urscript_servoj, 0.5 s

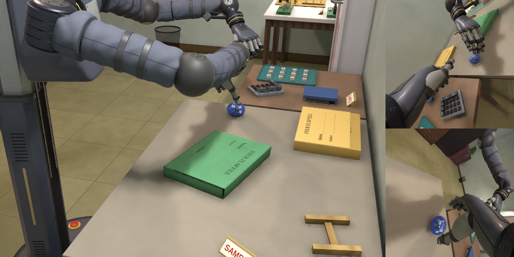R joints 73 13 -92 82 101 -41 -70, 498 140 838, 31 27 -91, -50 86 9, 86, tips 15 -4 125, 21 97 126, 4 97 126, -12 98 122, -27 98 106. L joints 42 58 -34 79 105 -70 -65, 567 344 883, 13 -16 -98, -39 90 -20, 0, tips 65 -96 80, 23 -61 92, 5 -62 96, -12 -58 91, -30 -52 79. Torso joints 653. Base. Camera 378 -1199 1392, 0 89 -45, 100 0 0
servoj([1.2753, 0.2249, -1.5980, 1.4339, 1.7651, -0.7101, -1.2268]) # right
rq_move(26) # right
set_thumb([0.015, -0.004, 0.125]) # right
set_index([0.021, 0.097, 0.126]) # right
set_middle([0.004, 0.097, 0.126]) # right
set_ring([-0.012, 0.098, 0.122]) # right
set_little([-0.027, 0.098, 0.106]) # right
servoj([0.7348, 1.0067, -0.6008, 1.3740, 1.8413, -1.2234, -1.1326]) # left
rq_move(255) # left
set_thumb([0.065, -0.096, 0.080]) # left
set_index([0.023, -0.061, 0.092]) # left
set_middle([0.005, -0.062, 0.096]) # left
set_ring([-0.012, -0.058, 0.091]) # left
set_little([-0.030, -0.052, 0.079]) # left
set_torso([0.653])
set_base([0.000, 0.000, 0.0000])

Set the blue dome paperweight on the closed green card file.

servoj([1.2724, 0.1718, -1.5677, 1.3151, 1.8131, -0.7868, -1.3117]) # right
set_middle([0.005, -0.063, 0.097]) # left
set_base([0.000, 0.000, 0.0002])
